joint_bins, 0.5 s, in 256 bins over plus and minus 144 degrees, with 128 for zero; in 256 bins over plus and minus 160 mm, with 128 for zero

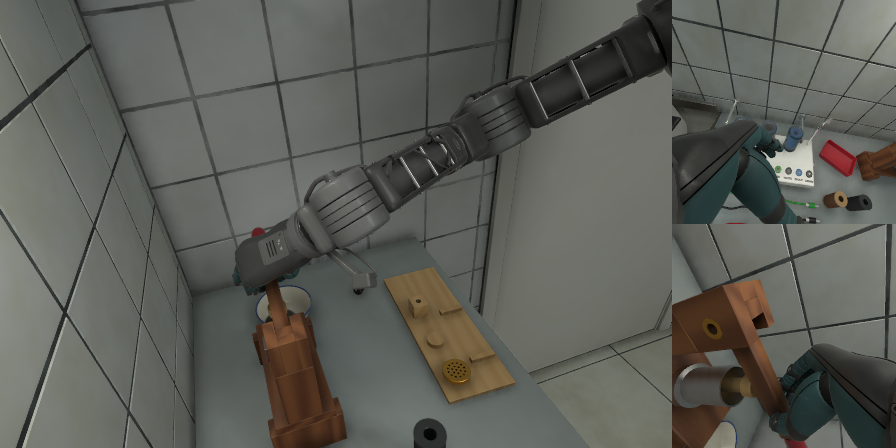R joints 55 27 -54 73 5 -81 20, 710 -305 233, 2 -64 -77, 100 3 0, 15, tips 16 30 124, 24 60 126, 7 59 126, -10 43 55. L joints 34 50 -13 114 69 -90 71, 526 249 382, -10 -67 -74, -88 -29 38, 96, tips 15 12 123, 21 -106 124, 4 -106 125, -13 -107 122. Torso joints 534. Base. Camera 713 205 648, -19 -81 -55, -95 29 -10

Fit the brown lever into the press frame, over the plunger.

128 128 128 128 128 128 128 2 128 128 128 128 128 128 128 128 128 128 128 128 128 128 128 128 128 128 128 255 128 128 128 128 128 128 128 128 128 128 128 128 128 128 128 128
